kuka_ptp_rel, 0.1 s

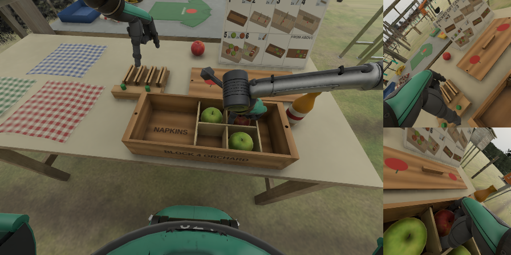R joints 103 38 -110 122 58 -100 134, 440 -137 54, 1 0 -100, 66 -75 0, 49, tips 16 3 125, 15 89 125, 6 45 62, -10 43 56, -22 42 51. L joints 105 55 -86 105 77 -67 34, 558 158 209, -1 0 -100, -94 35 1, 65, tips 15 7 124, 15 -101 125, 6 -44 74, -10 -40 66, -22 -39 59. Torso joints 233. Base. Head 3 49. Camera 135 4 451, 55 3 -83, 5 -100 -1

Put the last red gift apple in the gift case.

R: PTP_REL {A1 0.43, A2 0.19, A3 0.50, A4 0.23, A5 0.58, A6 -0.40, A7 -0.33}
R: GRIP(48.7)
L: GRIP(64.7)
